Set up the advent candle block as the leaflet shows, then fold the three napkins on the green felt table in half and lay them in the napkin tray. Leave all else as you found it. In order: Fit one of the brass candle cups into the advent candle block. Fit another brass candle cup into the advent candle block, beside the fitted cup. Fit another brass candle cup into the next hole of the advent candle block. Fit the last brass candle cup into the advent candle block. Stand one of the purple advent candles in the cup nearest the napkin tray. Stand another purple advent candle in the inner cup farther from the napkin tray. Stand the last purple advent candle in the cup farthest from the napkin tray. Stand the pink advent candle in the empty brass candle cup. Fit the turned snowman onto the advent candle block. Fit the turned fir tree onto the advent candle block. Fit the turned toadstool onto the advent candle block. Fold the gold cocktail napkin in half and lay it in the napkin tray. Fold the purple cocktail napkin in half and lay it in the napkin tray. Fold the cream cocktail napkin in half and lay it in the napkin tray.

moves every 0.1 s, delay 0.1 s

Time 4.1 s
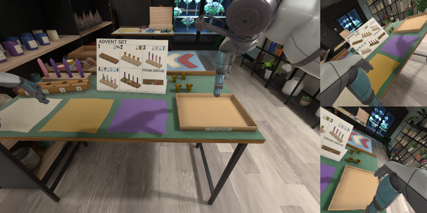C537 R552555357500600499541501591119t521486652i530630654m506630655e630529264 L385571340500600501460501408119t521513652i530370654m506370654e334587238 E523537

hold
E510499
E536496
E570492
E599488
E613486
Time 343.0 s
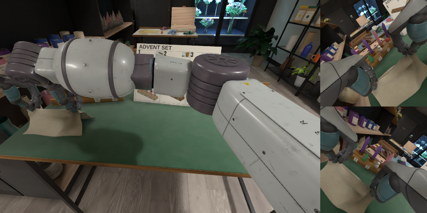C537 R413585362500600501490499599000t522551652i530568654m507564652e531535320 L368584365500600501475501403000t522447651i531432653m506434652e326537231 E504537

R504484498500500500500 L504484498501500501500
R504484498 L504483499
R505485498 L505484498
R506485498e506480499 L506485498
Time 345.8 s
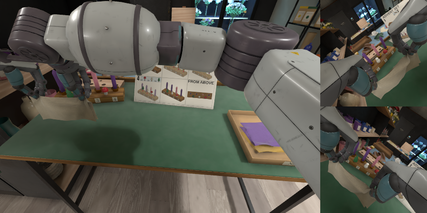C537 R429569360500600502490498599000t522551652i530568654m507564652e546521321 L384568363499600502475502403000t522447651i531432653m506434652e327536236 E504537

R537496498e535497499 L537496497
R539496497e537498498 L538496497
R539496497e538498497 L539497498501500499500e505501516
R539496498e537498495 L539497498e504498516
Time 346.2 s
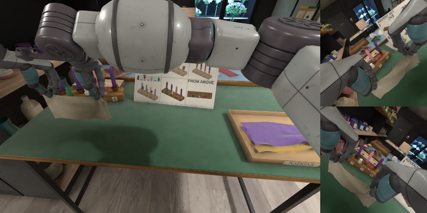C537 R444567358500600503490497599000t522550652i530568654m507564652e560519320 L399566362499600502475502403000t522447651i531432653m506434652e329536242 E504537

R539496498501500500500 L539497497
R539499497 L538499496
R539498498 L539498498500500500500
R538498498e534500491 L538498498
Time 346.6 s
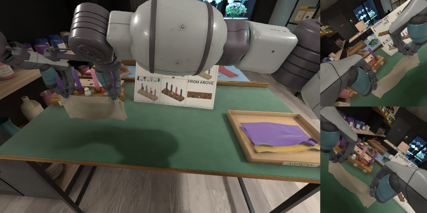C537 R460566357499600504490496599000t522550652i530568654m507564652e576521318 L415566361500600503475503403000t522447651i531432653m506434652e331537250 E504537

R538499498500501499500e536497489 L539499498501500500500
R539499498e536499488 L539499497
R539498497e536502487 L539498497
R539500497e536503486 L538500496
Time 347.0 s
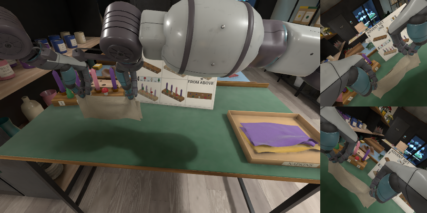C537 R476566356500600505491495599000t522550652i530568654m507564652e591520313 L430565360500600504475504403000t522447651i531432653m506434652e335537260 E504537

R539498498e536501484 L539498498
R539500497500500500500e537502482 L539500497e515499529
R539499497e536503481 L539499496501500500500e516497528
R539499497e535502480 L539499496e519496529
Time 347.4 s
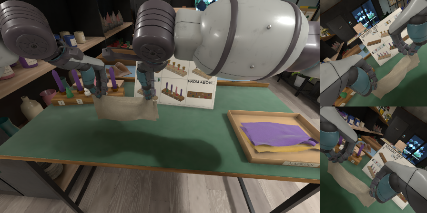C537 R491565355500600505490495599000t522550652i530568654m507564652e606522306 L446564358500600504475504403000t522447651i531432653m506434652e341537271 E504537

R539499497 L539499497
R539499497500500499500 L539500497
R539500498 L539500497
R539499497e533503475 L539499498501500500500
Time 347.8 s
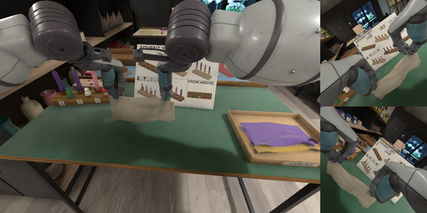C537 R507565353500600505490495599000t522550652i530568654m507564652e620523298 L462565357500600505476505403000t522447651i531432653m506434652e349537283 E504537

R539499497501500500500e533502472 L539499498e526497530
R539499498e532503471 L539499497e527495529
R539499498e530504471 L539498497e528495528
R539500499e529505470 L539500498501500500500e530498528
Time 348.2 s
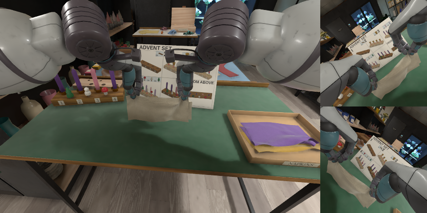C537 R521565352501600506490494599000t522550652i530568654m507564652e633525287 L476564356500600506476506403000t522447651i531432653m506434652e360535295 E504537

R539499499e528505470 L538500499e530497526
R539499499500500500500e526505469 L538500499e533497526
R538499499501500500500e525504469 L538499500501500500500e532496524
R538500500e523505469 L538500500
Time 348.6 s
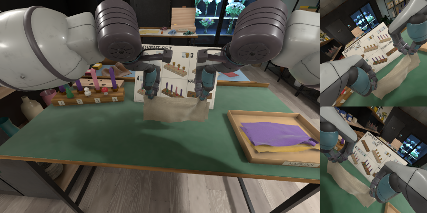C537 R539564352500600507490493599000t522550652i530568654m507564652e645527275 L494564355500600507476506403000t522447651i531432653m506434652e373534306 E504537

R538500501e522506469 L538499500
R539499501501500500500e520504468 L538499501501500500500
R539499501 L538500501
R538499502 L538499502502500500500
